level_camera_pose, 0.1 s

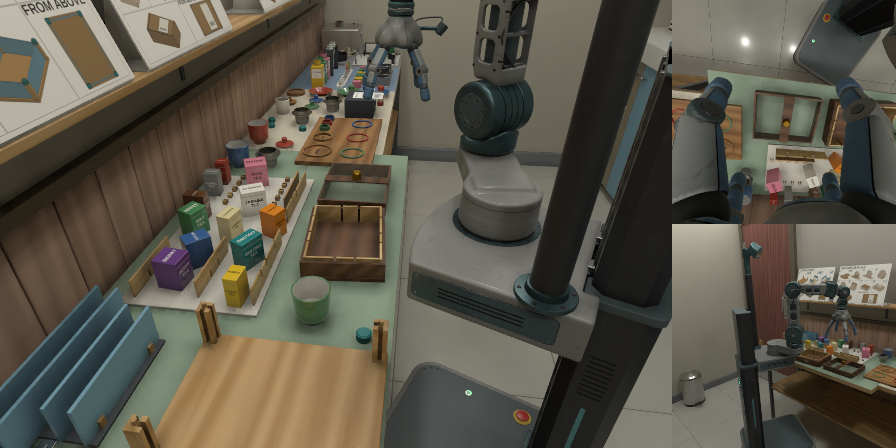R 135 317 1117, -4 100 -4, -73 -6 -68, 160, tips 0 -93 158, 93 0 158, 0 93 158, -93 0 158. Base. Camera 600, -1 54 84, 100 2 0
R534579529496600496427494432160t500500500i500500500m500500500r500500500 B500500500

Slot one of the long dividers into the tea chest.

R527589525495600496417493444160
